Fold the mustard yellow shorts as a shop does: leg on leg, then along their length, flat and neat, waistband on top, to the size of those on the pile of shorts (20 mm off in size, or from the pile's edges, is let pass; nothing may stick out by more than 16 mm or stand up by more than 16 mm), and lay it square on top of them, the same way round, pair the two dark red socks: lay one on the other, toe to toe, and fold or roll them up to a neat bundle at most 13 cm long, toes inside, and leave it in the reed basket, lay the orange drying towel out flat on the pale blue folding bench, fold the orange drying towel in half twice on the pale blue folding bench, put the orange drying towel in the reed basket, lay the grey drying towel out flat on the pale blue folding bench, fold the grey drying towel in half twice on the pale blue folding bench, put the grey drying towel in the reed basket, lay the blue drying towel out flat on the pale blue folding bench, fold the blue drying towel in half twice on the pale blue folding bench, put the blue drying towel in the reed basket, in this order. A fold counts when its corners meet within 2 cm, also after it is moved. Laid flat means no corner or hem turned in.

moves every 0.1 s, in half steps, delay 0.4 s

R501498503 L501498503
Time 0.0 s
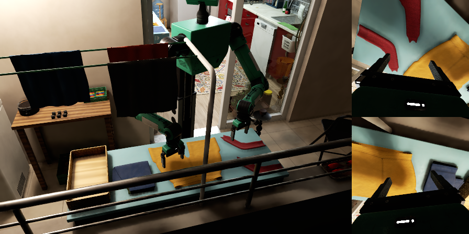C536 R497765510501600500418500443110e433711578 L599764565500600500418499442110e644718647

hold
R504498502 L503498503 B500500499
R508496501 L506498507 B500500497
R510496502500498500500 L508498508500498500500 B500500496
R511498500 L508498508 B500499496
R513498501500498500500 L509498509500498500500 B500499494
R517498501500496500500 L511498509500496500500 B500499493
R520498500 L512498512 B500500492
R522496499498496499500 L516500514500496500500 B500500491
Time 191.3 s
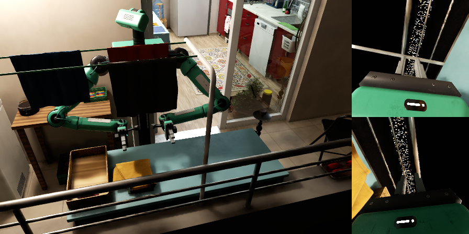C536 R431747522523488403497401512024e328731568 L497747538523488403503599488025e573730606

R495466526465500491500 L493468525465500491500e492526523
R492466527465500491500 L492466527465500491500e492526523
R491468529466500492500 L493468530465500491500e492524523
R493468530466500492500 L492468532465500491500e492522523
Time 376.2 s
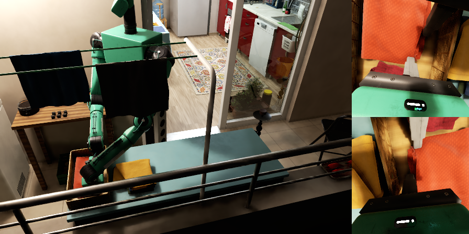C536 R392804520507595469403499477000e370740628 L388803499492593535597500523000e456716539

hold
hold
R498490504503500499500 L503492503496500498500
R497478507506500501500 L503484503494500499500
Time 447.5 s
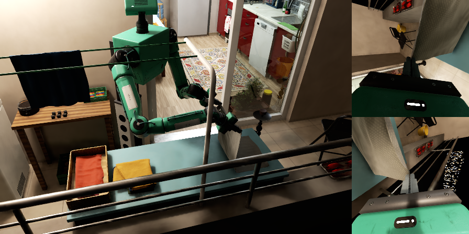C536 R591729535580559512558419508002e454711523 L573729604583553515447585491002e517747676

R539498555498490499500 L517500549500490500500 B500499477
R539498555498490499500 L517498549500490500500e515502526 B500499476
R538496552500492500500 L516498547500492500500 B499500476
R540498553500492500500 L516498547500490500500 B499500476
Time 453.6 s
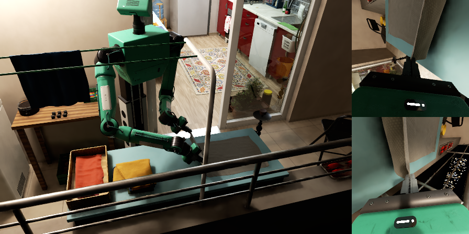C536 R543777523574567507563427528002e411725538 L526777593574565518437576484002e483754676

R466534494495500502500 L466536494498500505500e511500490
R466534494 L468536494e505500489
R468536494497502501500 L467538496498500505500e506500487
R468538494497502503500 L468538494e513500486
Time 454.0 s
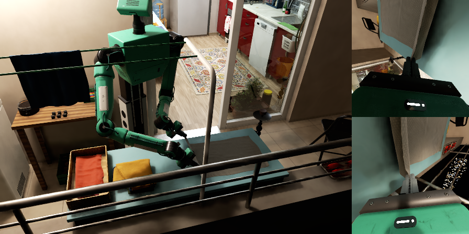C536 R534785521574567505563428529002e405727539 L518785591572567518435574484002e483754675

R469538495 L469538495500500504500e514498482
R472536494498500504500 L471538496499500506500e505498485
R479528497 L479530497e502498490
R489518500498500504500 L489518500498500504500e508500492
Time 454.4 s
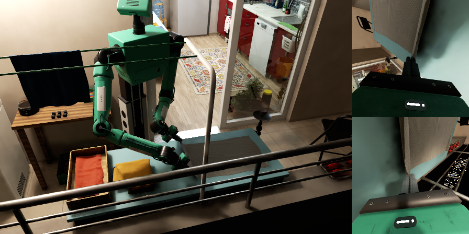C536 R527794519573568503564429530002e400728540 L510794589570569517433572483002e485754673

R495508502 L497508501
L499502502
hold
R501498503
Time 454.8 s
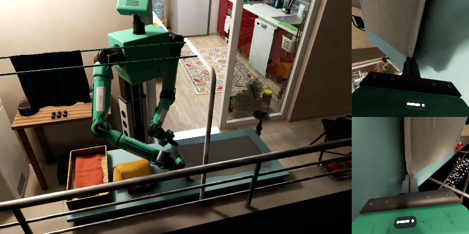C536 R521802518572569502565431531002e398729541 L504802588568571517431570483002e486754670

hold
Re504518519
R502496501e504534541
R503496503e507540549
Re510538551
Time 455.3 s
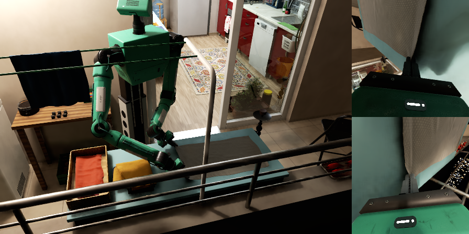C536 R520803518571570502566432531002e398729542 L503803588568572517430570483002e487754669

R502496501e512536551
Re518534554
R502496501498502499500e522532554
R502496501e526530555
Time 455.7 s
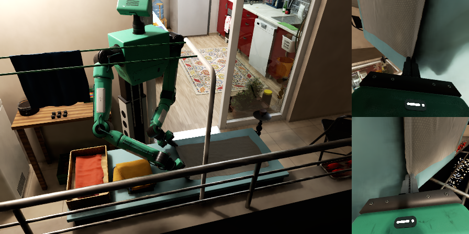C536 R520803518571570502566432531002e398735549 L503803588568572517430570483002e487754669

Re529528552
R502498501e531522549
Re524512530
R500498500
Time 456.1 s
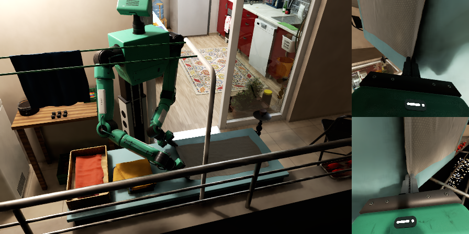C536 R520803518571570502566432531002e401743560 L503803588568572517430570483002e487754669

hold
hold
hold
R501496503500500500510 L500498504500500500510
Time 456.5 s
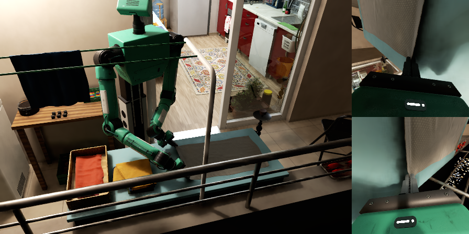C536 R520803518571570502567432531002e407748570 L503803588568572516430570483002e487754669

hold
hold
hold
hold
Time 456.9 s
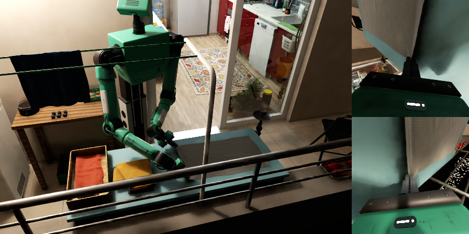C536 R520803518571570502567432531002e406748570 L503803588568572516430570483002e487754669

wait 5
L502500501
hold
hold
R499498502498500499503 L497498501500500500503
R492498499 L491498500e503500493
R484498497 L483498499e509500489
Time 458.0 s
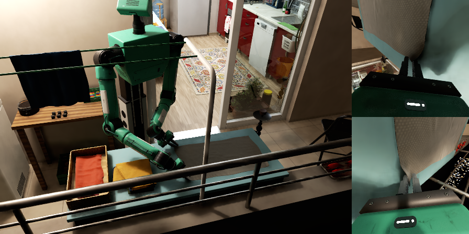C536 R520803518571570502567432531012e406748570 L503803588568572517430570483012e487754669

R473498497499500502500 L474496495499500502500e511498485
R467498496500500504503 L468494494498500504503e511496481
R464494493501500507500 L464492493498500505500e513496482
R466490494501502512500 L466490494498500510500e512498483
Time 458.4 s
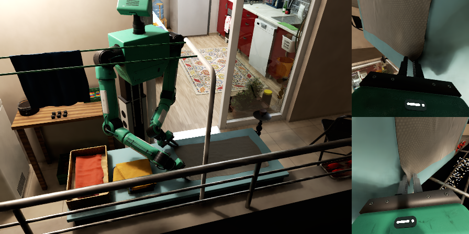C536 R520803517571570501566432531015e406748570 L503803587568572517430570483015e487754669

R477488497501502518500 L477488497495500517500e510502498
R491486500499502522504 L491488500495500522504
R499484502498504523500 L500486504494500524500
R501482503498504525500 L504482502494500524500
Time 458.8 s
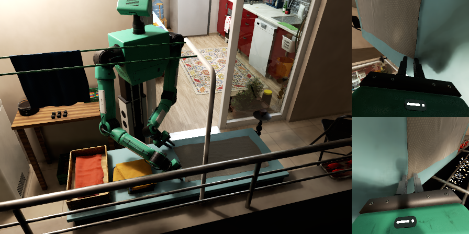C536 R513803516569572502568434531018e401748570 L496802586566573516429568483018e490753665

R503478503498504525500 L502480501494500524500
R504474502498504525504 L502476501494500524504
R503470503498504525500 L505472502494500524500
R505468504496504524500 L507470503494500524500
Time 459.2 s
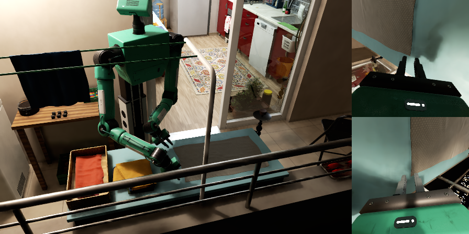C536 R510800515557582500578445529022e401746567 L493800585554583513419556480022e491754667

R507466503496504524500 L507470503494500524500
R507466503498504525500e546486485 L507470503494500524500
R506474505498502519500 L507476503496498518500
R505484504500500511503 L505486504498498510503
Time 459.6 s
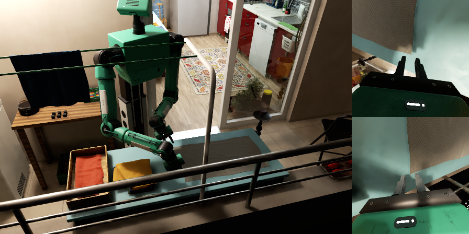C536 R510795515541591498588461527026e406744562 L493795585538592509410539479026e492755671

R501492503500500504500 L501492503498500504500
hold
hold
hold
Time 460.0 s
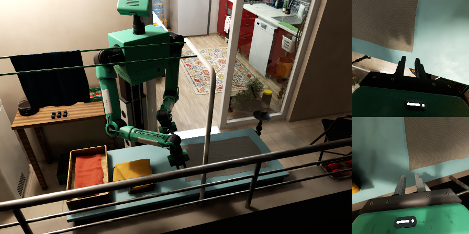C536 R512789516525597495594477526026e414741559 L495789585522597505405523477026e493755673

hold
hold
R505504502498502504500 L505506502499500502500
R514510502499504506500 L512512503499500506500
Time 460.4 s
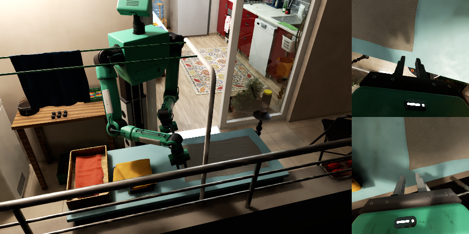C536 R512788516523597495594479526029e415741559 L495788585520598505405521477029e493755673

R522516501500506509500 L519520502498500510500
R525522502500508511500 L523524502498500510500
R527524503501510513500 L525526502497500512500
R525524502501510513500 L523526503496500514500
R522526499500510515500 L521528503495500515500
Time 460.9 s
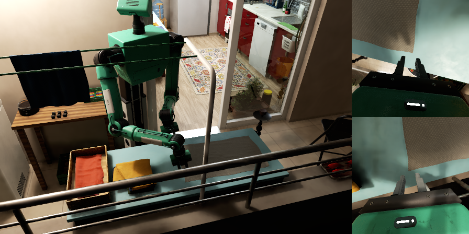C536 R514790516519598494596482524029e418740559 L497790585517598504404518477029e493755674

R518528499501512518500 L516528503495500517500
R510530502501508513500 L510532502497500512500
R503532503499504506500 L504536502499500506500
R497526501 L499526502
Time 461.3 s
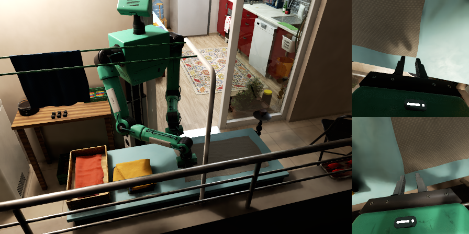C536 R520796516509599494598492517029e429737559 L502796585508600502403508477029e496756676

R500514500 L497514503
R499506502 L497506501
R499500502 L499502502
hold
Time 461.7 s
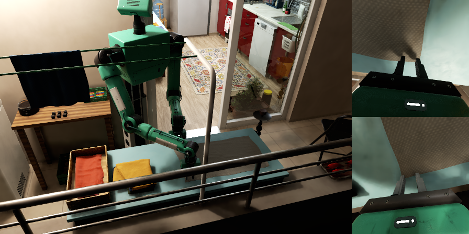C536 R522803516500600495599501511029e438733559 L504803585500600501403500477029e497756678

hold
hold
hold
R497498501
L497498501
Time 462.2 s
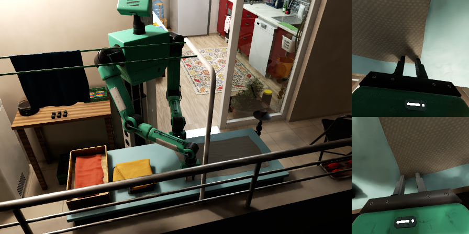C536 R522805516500600495599500512029e439733559 L504805585500600500403500476029e497756678

R497498501
hold
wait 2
R499498502
R499500502 L499502502
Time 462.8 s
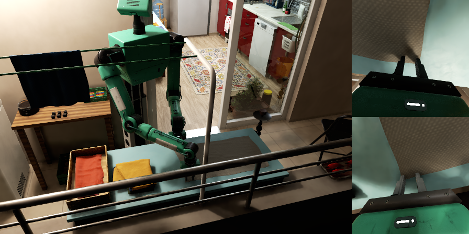C536 R522805516500600495599500512029e439733559 L504805585500600500403500476029e497756678

R499502502 L499504502
R499502502 L499504502
R499502502 L499502502
R500502500 L499502502500500500497
R500502500 L499504502500500500496
R499504502 L499504502500500500509
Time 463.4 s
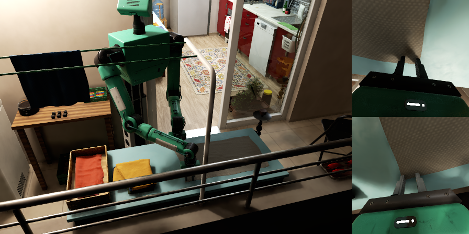C536 R522806516500600495599500512029e439733559 L504806585500600500403500476029e497756678

hold
R497500501500500500497
hold
hold
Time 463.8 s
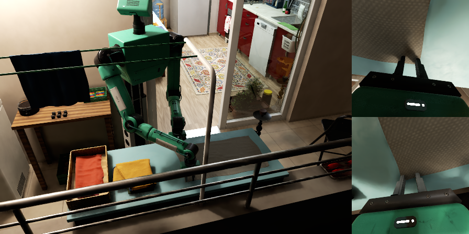C536 R522806516500600495599500512029e439733559 L504806585500600500403500477029e497756678

R497500501500500500509
hold
hold
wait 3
R499502502 L499502502
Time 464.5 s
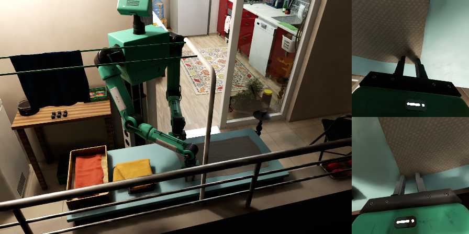C536 R522807516501600495599500512028e439733559 L504806585499600500403500477028e497756678

R499502502500500500490 L499502502501500498490
R499502502500500500490 L499502502501500498490
L501502503500500500500
R497504501500500500503 L501504503500500500503
R497502501500500500495 L501504503500500500495
L499502502
hold
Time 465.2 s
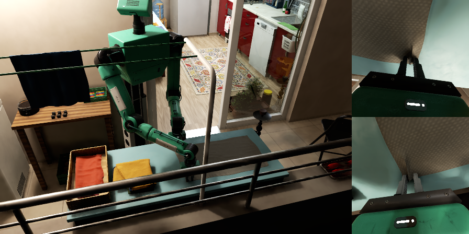C536 R522807516501600495599500512018e440733559 L504806585500600500403500477018e497756678

R499504502 L499504502
R499504502500500500494 L499504502500500500494
R499502502
L501502503501500498503
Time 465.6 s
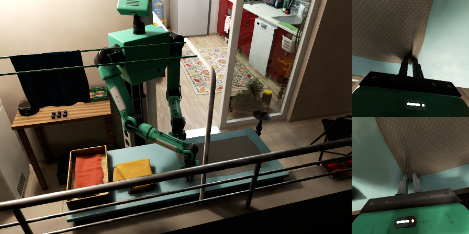C536 R522807515501600495599500512013e439733559 L504806585500600500403500477013e497756678

hold
L501504503500500500495
hold
hold
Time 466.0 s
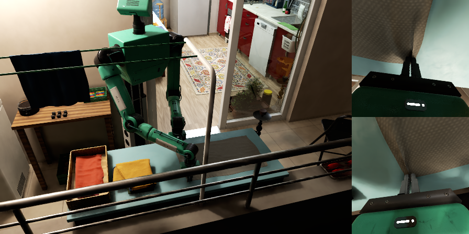C536 R522807516501600495599500512006e440733559 L504806585500600500403500477005e497756678

R497504501 L499502502
hold
hold
R499502502 L499504502
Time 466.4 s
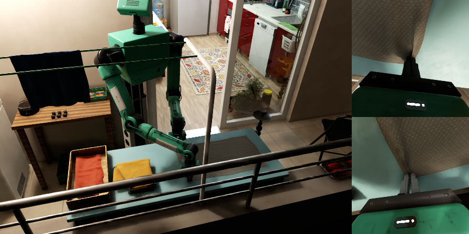C536 R522807515501600495599500512006e440733559 L504806585500600500403500477002e497756678

hold
R499504502498500499495
L499502502
R497502501
hold
L499504502
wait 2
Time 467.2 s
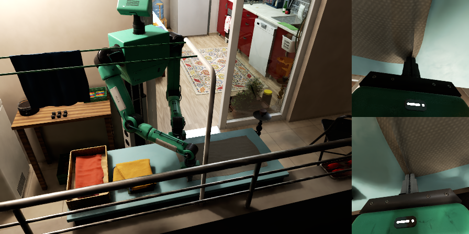C536 R522807515501600494599500512002e439733559 L504806585500600500403500477002e497756678

hold
R493490501500496500500 L496492500501500498500
R487476501499492497500 L489478500502500496500
R480460500496488494500 L481464498502500496500
R474452499494486493500 L476454496501498494500
R470450498495488496500 L469452495501498494500
R469450497496490498500 L468452494
R468452494496494498500 L466456492
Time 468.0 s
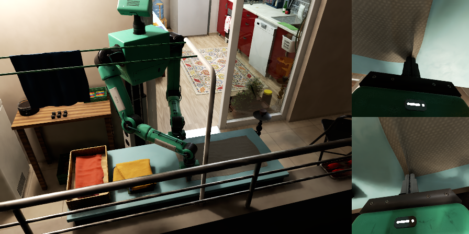C536 R521804515502600494599499514002e436734559 L503804585501600501403501477002e496756678

R464456493494498499500 L465456491
R459458493 L460456491
R459458493495500502500 L460458491499500502500
R459458493493502501500 L458460490498500504500e488494477
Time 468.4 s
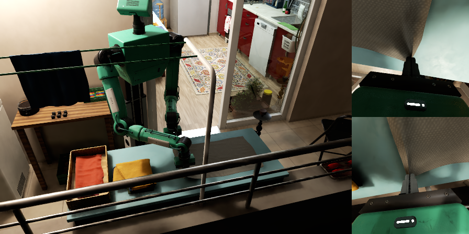C536 R514794514506599490597496523002e425737557 L497794584504600501403505476002e493755675

R458460492493502501500 L458460492500500504500e509496475
R458462492494500504500 L458460492500500504500e515496472
R459464493494500504500 L460464491498500504500e518496473
R468472494495500502500 L468474492498500504500e519496478
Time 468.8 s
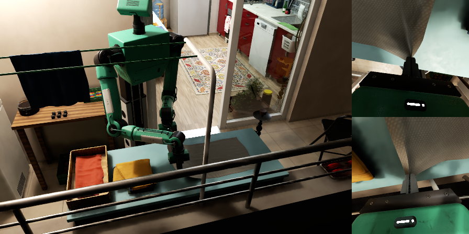C536 R506784512507599487597497524002e416738554 L488784581504600501403504476002e488755671

R479484497497500501500 L479484497e514498484
R491492500 L491492500
hold
hold
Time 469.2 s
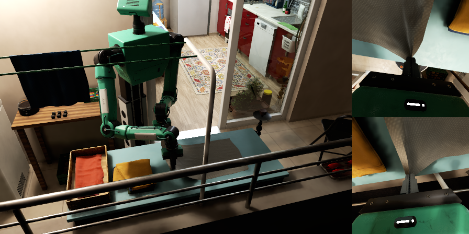C536 R497776510505598481597499524002e407738552 L479776579501600500403501476002e490754665

hold
hold
hold
R503498503 L500500504
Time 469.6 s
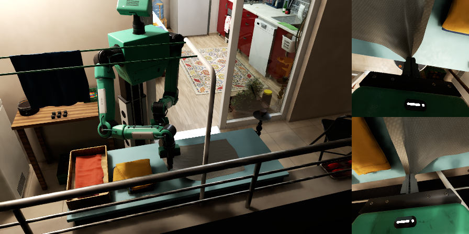C536 R494774509505598480597500524002e405737551 L476774578500600501403500476002e492753664

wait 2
L501498503
hold
Le515500496
Le537498490
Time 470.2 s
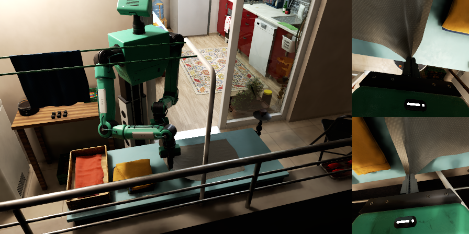C536 R494774509505598480597500524002e405737552 L476774578500600500403500476002e492753664

Le550498487
hold
hold
hold
hold
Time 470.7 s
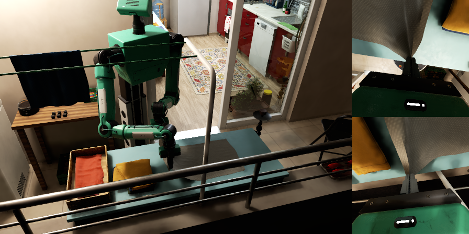C536 R494774509505598480597500524002e405737552 L476774578500600500403501476002e495753663

hold
hold
B501502500
B504509500
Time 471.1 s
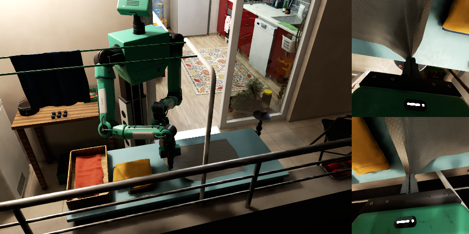C536 R494774509505598480597500524002e405737551 L476774578500600501403500476002e499753662

B509519499
B513529499
B517537500
B521545500
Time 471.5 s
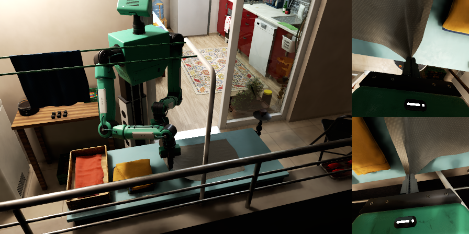C536 R495774509505598480597500524002e406737552 L477774578500600501403500476002e499753662

B524551499
B526555499
R497498503 B527558499
B527559499
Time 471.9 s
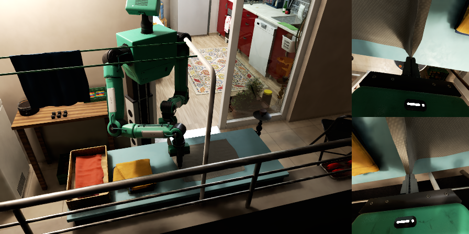C536 R510774513505598480597500523002e419737555 L492774582500600501403500476002e512753665

B527560499
B526557499
B525553499
B523548499
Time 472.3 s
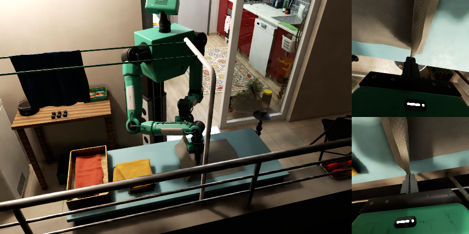C536 R536774518505598480597500523002e443737560 L518774588500600501403500476002e538753671

B519540499
B515532500
B511524500
B506514500
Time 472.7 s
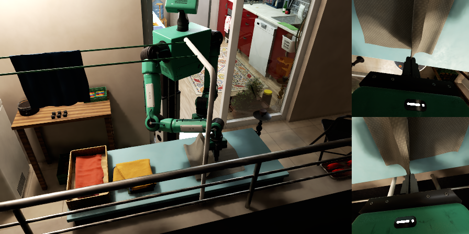C536 R562774524504598480597500523002e470737567 L545774594500600500403500477002e565753677

hold
hold
hold
hold
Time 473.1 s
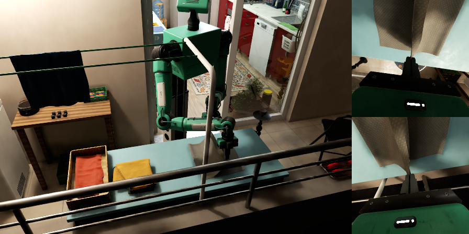C536 R576774527504598480597500523002e486737570 L559774597500600500403500477002e581753680

hold
hold
hold
hold
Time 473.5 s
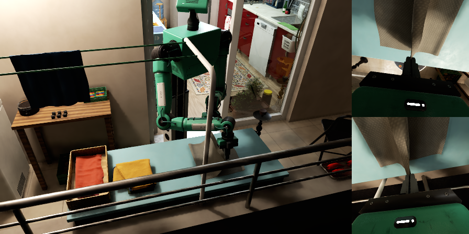C536 R575774527505598480597500523002e487737570 L558774596500600501403501477002e582753680

hold
hold
R501500503 L501500503
R501510503e503512499 L501512503e501512498
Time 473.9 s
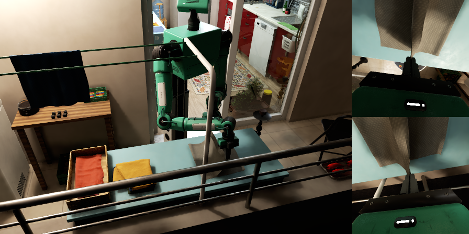C536 R576774527504598480597500523002e487737570 L559774597500600500403500477002e582753680

R501526503e503530499 L501528503e501530498
R501536503e503540499 L501536503e501540498
R499532502e503536499 L501532503e502536496
R499520502e503524499 L499522502e502524496
